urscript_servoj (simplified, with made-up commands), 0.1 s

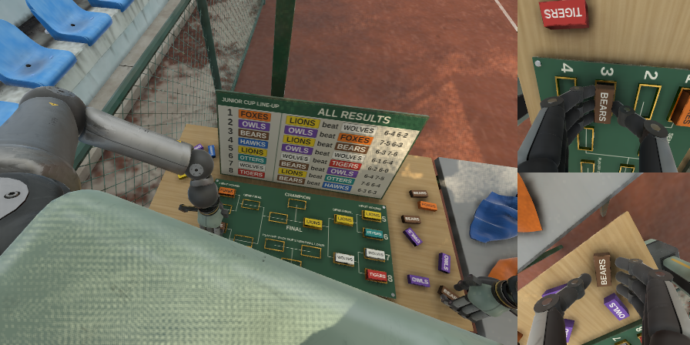R joints 72 80 -121 95 -42 -7 -57, 327 -528 39, -1 1 -100, -94 35 1, 36, tips 0 -28 145, 23 26 147, 0 26 147, -23 26 147. L joints 61 53 -112 121 -59 -34 -19, 275 237 45, -6 0 -100, 98 17 -5, 20, tips 0 19 143, 23 -19 146, 0 -19 146, -23 -19 146. Torso joints 929. Base. Head 20 60. Camera 115 22 798, 46 17 -87, 34 -94 0
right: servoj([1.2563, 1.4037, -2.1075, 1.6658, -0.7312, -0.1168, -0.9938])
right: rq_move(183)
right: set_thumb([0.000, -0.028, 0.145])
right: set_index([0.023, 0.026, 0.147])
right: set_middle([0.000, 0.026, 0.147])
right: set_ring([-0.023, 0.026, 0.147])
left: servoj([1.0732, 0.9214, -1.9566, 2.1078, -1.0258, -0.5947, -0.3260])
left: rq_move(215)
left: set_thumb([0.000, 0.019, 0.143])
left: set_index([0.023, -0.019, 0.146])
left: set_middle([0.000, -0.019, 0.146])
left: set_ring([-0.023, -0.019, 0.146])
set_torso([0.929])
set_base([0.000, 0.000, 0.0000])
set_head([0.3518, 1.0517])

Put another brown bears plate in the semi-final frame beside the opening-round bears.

right: servoj([1.2227, 1.3766, -2.1157, 1.6375, -0.6891, -0.1125, -0.9911])
right: rq_move(190)
right: set_thumb([0.000, -0.025, 0.145])
right: set_index([0.023, 0.022, 0.147])
right: set_middle([0.000, 0.022, 0.147])
right: set_ring([-0.023, 0.022, 0.147])
left: servoj([1.0568, 0.9091, -1.9585, 2.0782, -1.0087, -0.5905, -0.3446])
left: rq_move(245)
left: set_thumb([0.000, 0.005, 0.138])
left: set_index([0.023, -0.011, 0.144])
left: set_middle([0.000, -0.011, 0.144])
left: set_ring([-0.023, -0.010, 0.144])
set_base([0.000, 0.000, 0.0001])
set_head([0.3498, 1.0500])
